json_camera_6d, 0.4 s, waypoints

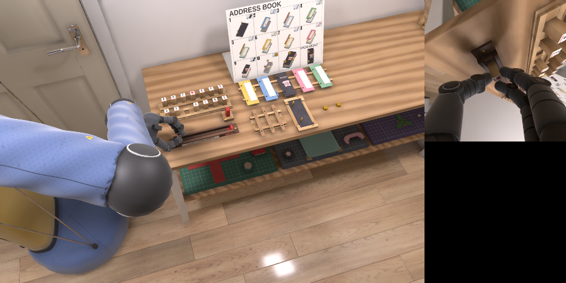R -129 -22 1185, 64 17 75, 9 -98 15, 7, tips 0 -16 176, 15 16 178, -15 10 176. Base. Camera 1067, -2 -51 -86
{"arm": {"position": [-0.129, -0.022, 1.185], "rotation": [-0.760, 0.028, 0.649, 0.091, -0.985, 0.148], "gripper": 0.007, "thumb": [0.000, -0.016, 0.176], "index": [0.015, 0.016, 0.178], "middle": [-0.015, 0.010, 0.176]}, "base": [0.000, 0.000, 0.000]}

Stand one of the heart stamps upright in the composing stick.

{"arm": {"position": [-0.129, -0.021, 1.187], "rotation": [-0.761, 0.027, 0.649, 0.089, -0.985, 0.145], "gripper": 0.000, "thumb": [0.000, -0.011, 0.174], "index": [0.015, 0.008, 0.175], "middle": [-0.015, 0.010, 0.176]}, "base": [0.000, 0.000, 0.000]}
